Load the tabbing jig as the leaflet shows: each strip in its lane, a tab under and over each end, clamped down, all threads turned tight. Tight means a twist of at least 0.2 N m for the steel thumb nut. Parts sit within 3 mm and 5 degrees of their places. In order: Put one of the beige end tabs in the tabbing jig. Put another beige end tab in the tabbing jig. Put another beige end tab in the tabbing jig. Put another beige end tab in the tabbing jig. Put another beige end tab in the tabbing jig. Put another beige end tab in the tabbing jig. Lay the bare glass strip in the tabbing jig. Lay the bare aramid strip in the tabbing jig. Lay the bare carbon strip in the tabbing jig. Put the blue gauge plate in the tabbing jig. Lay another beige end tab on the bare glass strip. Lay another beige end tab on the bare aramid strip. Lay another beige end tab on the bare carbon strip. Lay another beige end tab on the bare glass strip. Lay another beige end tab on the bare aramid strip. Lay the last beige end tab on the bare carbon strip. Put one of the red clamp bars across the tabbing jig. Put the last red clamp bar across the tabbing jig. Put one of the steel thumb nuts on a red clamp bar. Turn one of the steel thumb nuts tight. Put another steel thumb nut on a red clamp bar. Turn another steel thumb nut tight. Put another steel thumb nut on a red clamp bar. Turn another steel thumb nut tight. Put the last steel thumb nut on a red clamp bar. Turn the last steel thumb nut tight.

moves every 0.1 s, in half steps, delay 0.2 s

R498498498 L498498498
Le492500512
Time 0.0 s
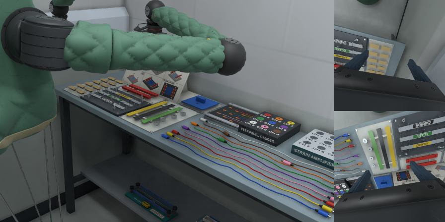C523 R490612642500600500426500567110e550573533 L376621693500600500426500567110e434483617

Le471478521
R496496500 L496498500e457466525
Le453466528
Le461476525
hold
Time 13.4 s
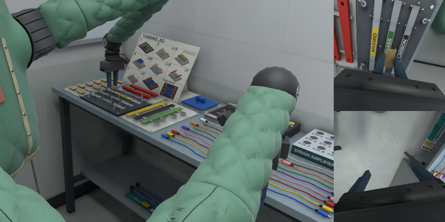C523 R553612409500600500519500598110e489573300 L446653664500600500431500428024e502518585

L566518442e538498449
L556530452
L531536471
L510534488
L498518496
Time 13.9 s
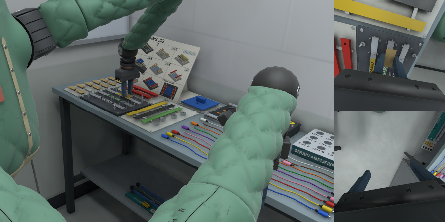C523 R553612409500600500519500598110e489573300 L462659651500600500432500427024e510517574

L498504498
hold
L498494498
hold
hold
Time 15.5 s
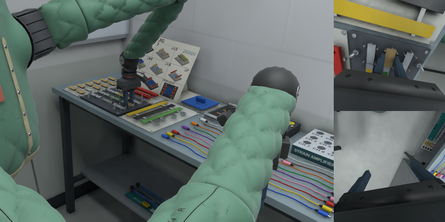C523 R553612409500600500519500598110e489573300 L463667650500600500432500427024e510522577

L498496498500500500507
hold
hold
L498482498
L498456498e505482482
L486436510500500500505
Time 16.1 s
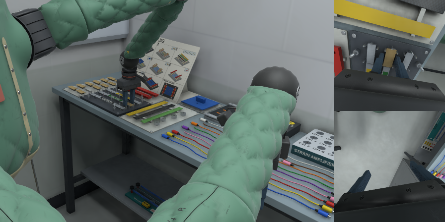C523 R553612409500600500519500598110e489573300 L463667650500600500432500427031e510521576

L467432531
L450446554
L438472568
L431488580e464526559
L433496580
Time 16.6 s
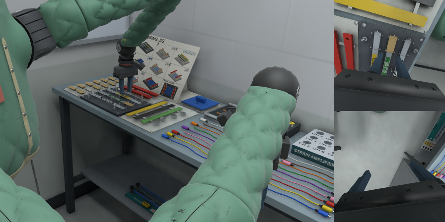C523 R552612409500600500519500598110e489573300 L456653659500600500432500427036e506518580

L432496576
L430494576
L432494574
L429496578e446534560
L430498576
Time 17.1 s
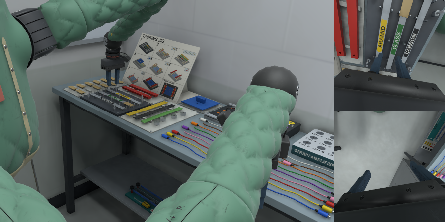C523 R553612409500600500519500598110e489573300 L438652681500600499431499427036e493527597

L431502578
L434510574
L442524564
L457532545
L479536523
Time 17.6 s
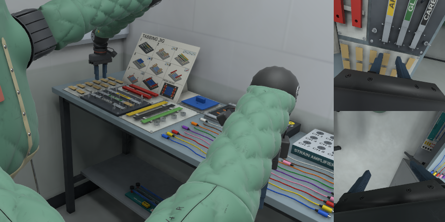C523 R552612409500600500519500598110e489573300 L419655702500600499432499427036e477537613

L494526504
hold
hold
hold
hold
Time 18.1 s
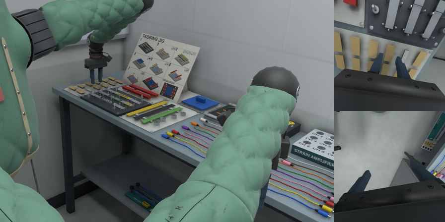C523 R553612409500600500519500598110e489573300 L415662706500600500432500427036e472541616

L498514498
L500528498500500498500
L498528498
L498522498e486506508
L498512498e492504504
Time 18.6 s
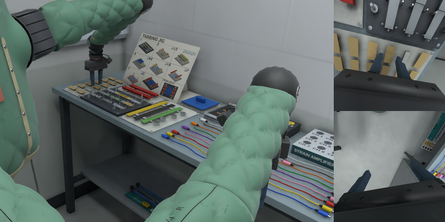C523 R553612409500600500519500598110e489573300 L416666706500600500432500427036e470543617

hold
L498498498
L498496498500502500483
hold
hold
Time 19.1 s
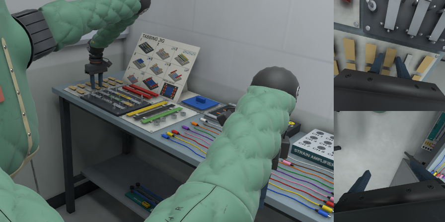C523 R553612409500600500519500598110e489573300 L416669706501600500431500427036e469543618

hold
hold
hold
L498492498502500500493
L498470498502500500504
L502444494
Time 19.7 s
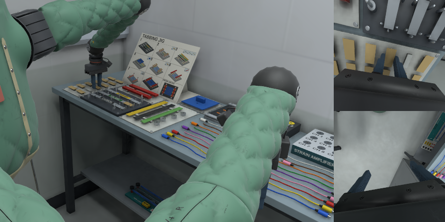C523 R553612409500600500519500598110e489573300 L416668706500600500431500428024e469543618

L521430477
L543432461
L560452446e562462450
L570472436498498500500e560464448
L576486433e562470444
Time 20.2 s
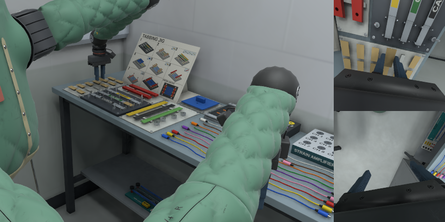C523 R553612409500600500519500598110e489573300 L424654699500600501431501428024e482533608

L574494436e558474444
L576496433
L578496431
L576496431
L576498433e550484438
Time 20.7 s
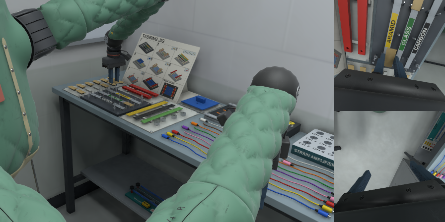C523 R553612409500600500519500598110e489573300 L446652681500600500432500427024e497525592

L578500431e548482436
L576504433
L566516440
L554530450
L533536471
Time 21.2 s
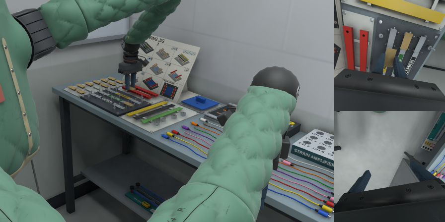C523 R553612409500600500519500598110e489573300 L467655663500600500432500427024e509520576

L512534490e506520502
L498518498
hold
hold
hold
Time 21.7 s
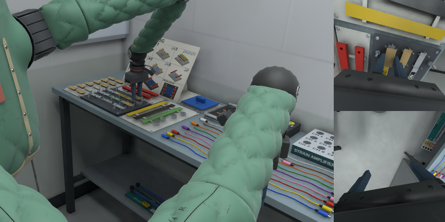C523 R552612409500600500519500598110e489573300 L471662660500600500432500427024e510522576

L500496498
hold
L496504500
L496514500
L496518500
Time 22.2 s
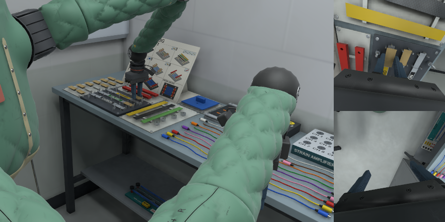C523 R553612409500600500519500598110e489573300 L471662659500600500432500427024e510522576

L498516498
L500512498
L500506496
L500500496
hold
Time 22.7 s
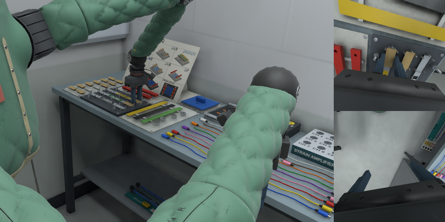C523 R553612409500600500519500598110e489573300 L471667659500600500432500427024e510525577

L498498498500500500510
L498498498500500500507
hold
hold
L498480498
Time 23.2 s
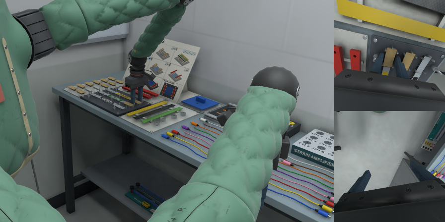C523 R553612409500600500519500598110e489573300 L472667659500600500432500427031e510526577

L498452498
L480432505500502500505e503472482
L450432516e488474504
L423448529
L405474535500502500500
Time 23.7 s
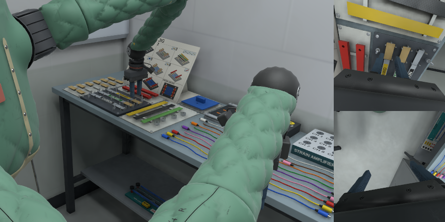C523 R553612409500600500519500598110e489573300 L467656661500600500431500428036e509519576

L395490539e462512553
L397496539500502500500
L395496537500504500500
L397494535
L397496535502502500500e450520556
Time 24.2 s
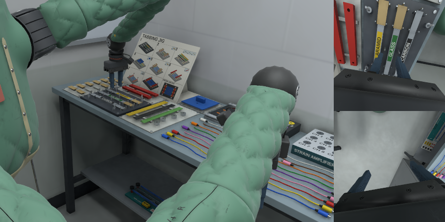C523 R552612409500600500519500598110e489573300 L441653671500600499429500429036e498521591

L397496535
L395498537500502500500
L395500539500504500500
L403510535
L411522531
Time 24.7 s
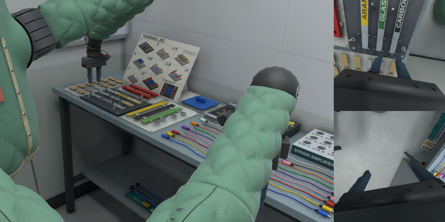C523 R552612409500600500519500598110e489573300 L412653682501600499428500431036e482528606

L435532522502502500500e451532540
L466538509e467520525
L490528500
hold
L500500498
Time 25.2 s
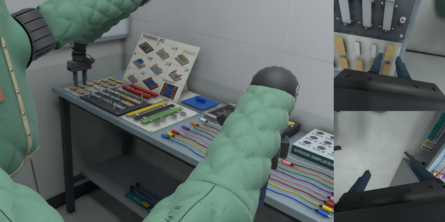C523 R552612409500600500519500598110e489573300 L399662687501600500427500432036e471534615

hold
hold
L496512500
L498526500
L498528500
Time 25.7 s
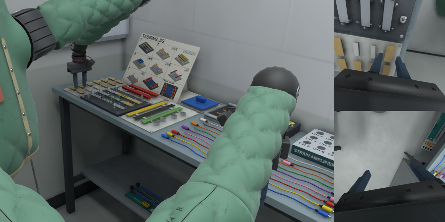C523 R553612409500600500519500598110e489573300 L399663687500600500427500432036e470535616

L500522498
L498512498
L498502498500500500500
hold
hold
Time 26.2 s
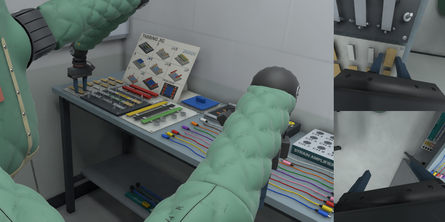C523 R553612409500600500519500598110e489573300 L399669687500600500427500432036e469537617

L496496498500500500483
hold
hold
hold
L498494498
L498470498
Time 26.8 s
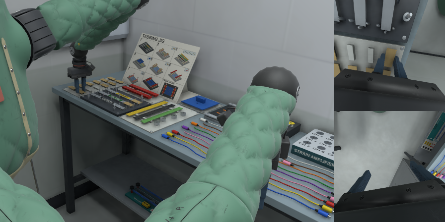C523 R553612409500600500519500598110e489573300 L399669687500600500427500432024e469537617

L502444496500500500493
L521430479500498500504
L543434461
L562450446e560454448
L572472438498498500500
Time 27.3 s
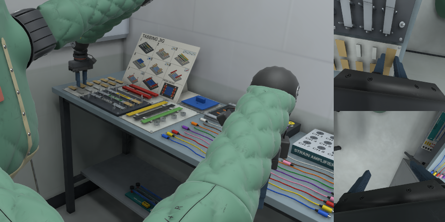C523 R552612409500600500519500598110e489573300 L404656683500600500427500431024e477531610

L574488436
L576494433500498500500
L576496433500496500500
L576496433e550470440
L578496433
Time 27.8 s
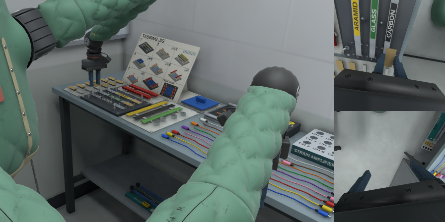C523 R553612409500600500519500598110e489573300 L424652666500600500429500429024e493520595

L574496434500498498500
L574500434
L574506438498498500500
L568518442498498500500e540492445
L554530450500498500500e527500463
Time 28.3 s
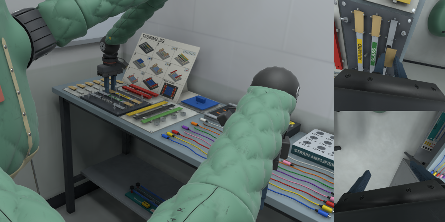C523 R553612409500600500519500598110e489573300 L446653648500600500430500428024e505513578

L531536471500498498500
L512532490
L500520498
hold
hold
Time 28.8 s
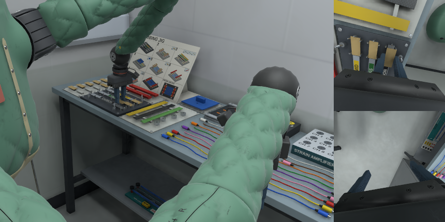C523 R552612409500600500519500598110e489573300 L454662641501600500431500427024e507514576

hold
hold
L496508498
L496518500
L496520500
